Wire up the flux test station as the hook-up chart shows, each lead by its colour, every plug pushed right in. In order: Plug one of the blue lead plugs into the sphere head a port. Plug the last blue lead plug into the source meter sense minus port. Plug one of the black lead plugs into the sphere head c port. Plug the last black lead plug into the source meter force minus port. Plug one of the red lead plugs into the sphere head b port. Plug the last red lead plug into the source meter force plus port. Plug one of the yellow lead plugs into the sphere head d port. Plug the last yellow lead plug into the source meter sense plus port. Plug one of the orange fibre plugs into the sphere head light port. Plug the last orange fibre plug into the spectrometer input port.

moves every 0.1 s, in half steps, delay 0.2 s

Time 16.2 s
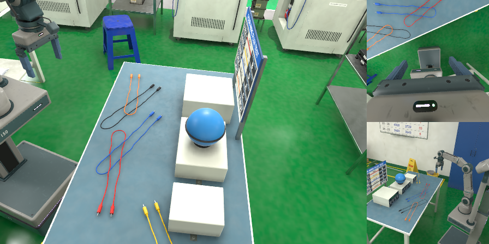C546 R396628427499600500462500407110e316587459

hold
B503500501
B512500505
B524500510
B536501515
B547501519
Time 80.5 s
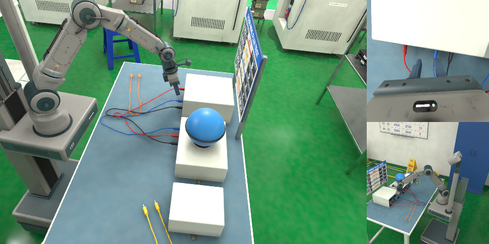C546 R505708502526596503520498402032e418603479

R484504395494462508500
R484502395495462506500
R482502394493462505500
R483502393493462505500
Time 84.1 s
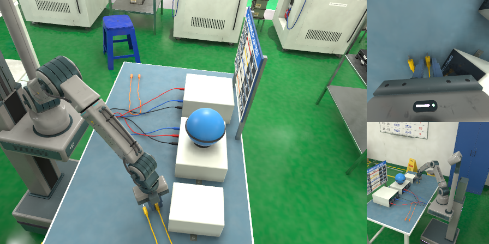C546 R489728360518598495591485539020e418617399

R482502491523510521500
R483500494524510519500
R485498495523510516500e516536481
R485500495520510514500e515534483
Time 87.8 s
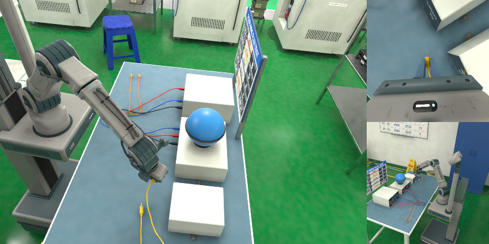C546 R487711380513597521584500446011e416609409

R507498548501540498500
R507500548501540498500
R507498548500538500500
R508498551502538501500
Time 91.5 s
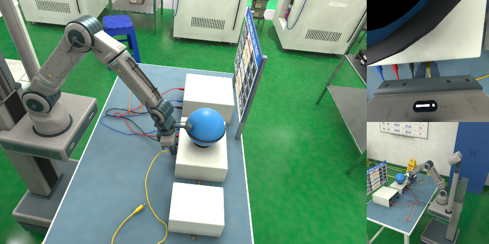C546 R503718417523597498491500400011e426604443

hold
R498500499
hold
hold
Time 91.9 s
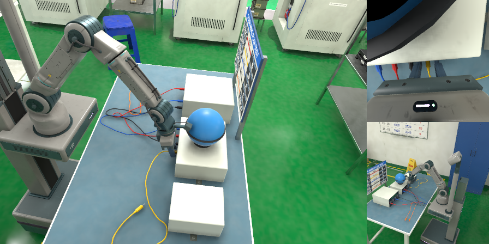C546 R503719417523597498492500400031e426604443

hold
R496482500
R490466497
R477452479499490497500
R466454456499480497500
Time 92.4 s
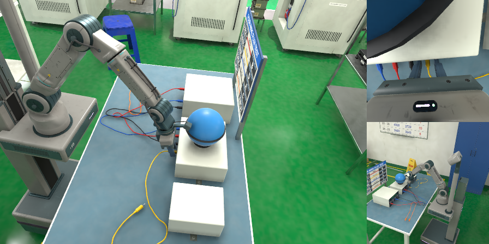C546 R503716417524597498492500400031e425604443

R461468431501472498500
R460486419501466498500
R461500413501464498500
R461502413501464498500
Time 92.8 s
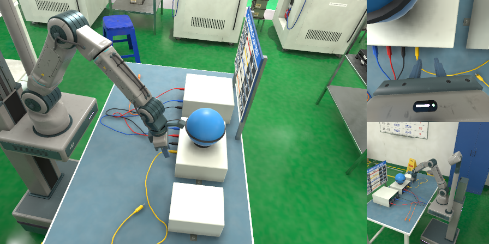C546 R496709406525597502507500400031e417599438

R460504415501462498500
R460504415499462497500
R458504414499464497500
R460504415501464498500
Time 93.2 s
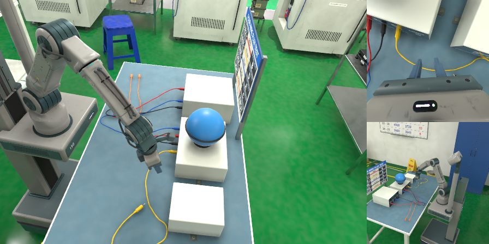C546 R488709388525596510533501406031e413600424

R461506413503464499500
R460508415501464498500
R462520420501466498500
R466534431501468498500
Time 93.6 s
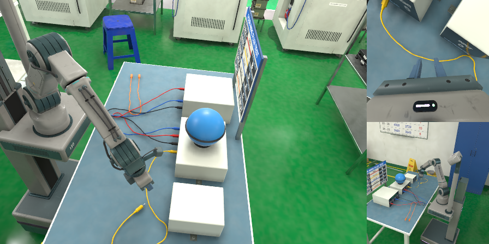C546 R481710372523596516554501416031e410604411

R480544456501480498500
R491540482501492498500e511524479
R499524497e512512495
Re506504501
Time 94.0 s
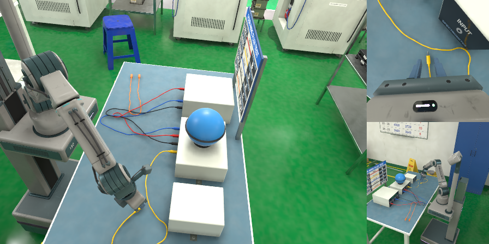C546 R474716358521595522571501429031e409611399

hold
hold
R500520500499500502500
R500538500
R500544500
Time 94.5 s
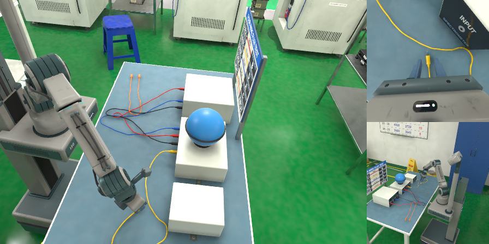C546 R474719358521595522571501430031e411613398

R500534500
R499520502
hold
R500500500
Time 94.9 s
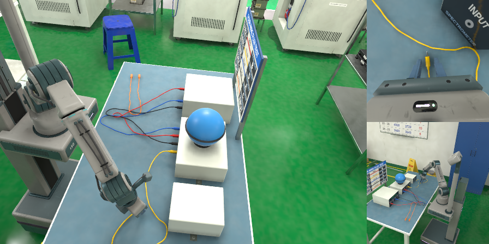C546 R474727358520595522571501430031e413617396

R500500500500498500500
hold
hold
R500500500500500500468
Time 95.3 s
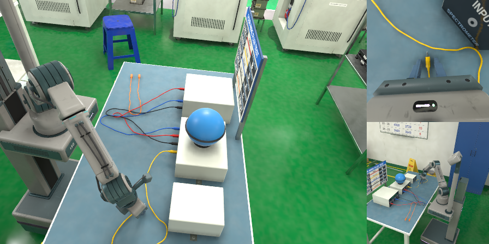C546 R474728358520595522572501430031e413617395

hold
hold
hold
R500496500
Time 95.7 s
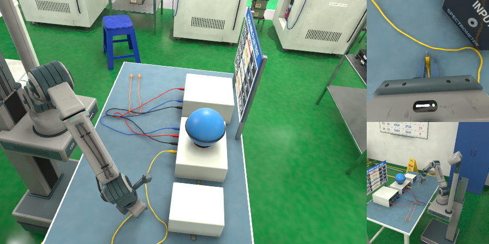C546 R474728358520595522572501431011e413617395

R500480500
R500458504500502500500
R503432521500508500500
R508422542500514500500
R513440572500516500500
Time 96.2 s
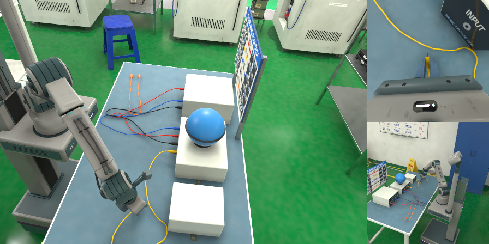C546 R474724358520595522572501430011e412615397

R517470598501516498500
R521490609501516498500
R520496611500516500500
R519500613502518501500
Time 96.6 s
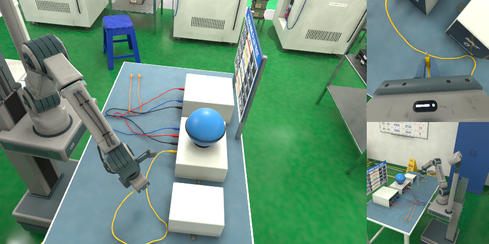C546 R477712375524595519562500422011e409604409

R519500613500518500500
R520498611500516500500
R520498611501516498500
R520500611501518498500
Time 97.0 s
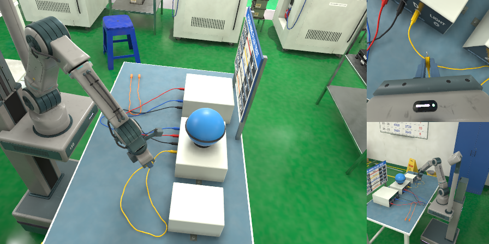C546 R481711398526595516552500414011e407598421

R518500610500518500500
R518498610502516501500
R520498611503516499500
R518500610501516498500
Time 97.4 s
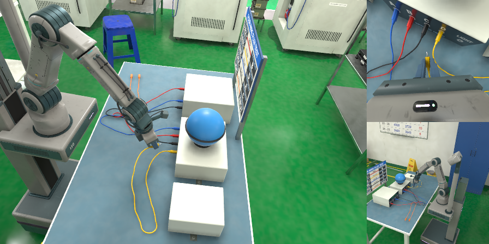C546 R484711421528595512540500409011e407594433

R520498611500516500500
R519498613500518500500
R520498611501518498500
R518500610501518498500e508504573
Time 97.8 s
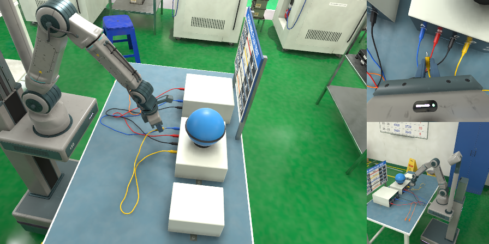C546 R488711442529595510531500405011e408593445

R518498610500518500500
R519498613500516500500
R519500613500516500500
R520500611501518498500
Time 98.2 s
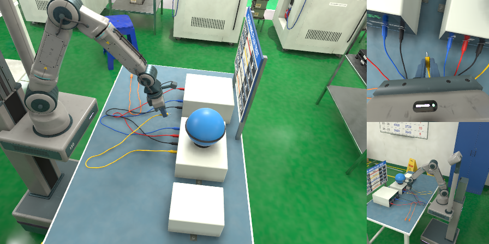C546 R492711468531595505517499401011e409594460

R518500610500518500500
R518498610500518500500
R521502609500516500500
R528514599501516498500
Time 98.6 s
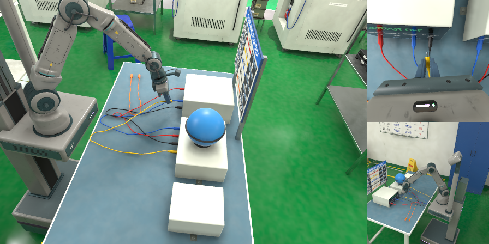C546 R495711488532595501506499400011e410598476

R536528583501516498500
R539538551
R533536519500504500500
R520522501
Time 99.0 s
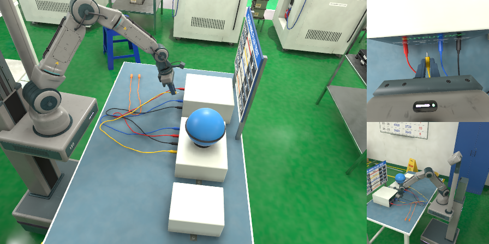C546 R501714509532595497494499400011e413606491

R506506496
hold
hold
R500500500
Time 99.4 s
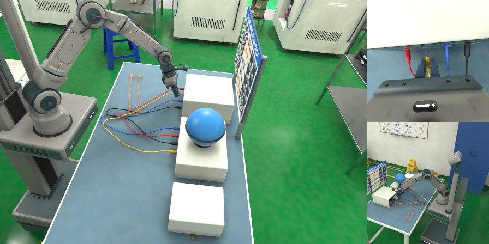C546 R505719512532595496492499400011e418611494

hold
R504500502
R511500501
R516500499
R519498498
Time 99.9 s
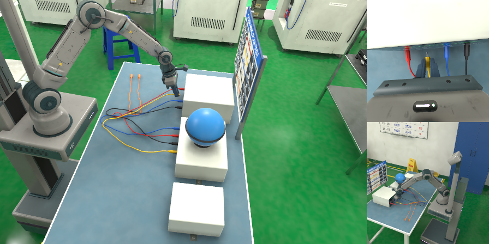C546 R506719512532595496492499400011e418611494

R519498498
R521500497503500499500
R523500498
R525500499501500498500
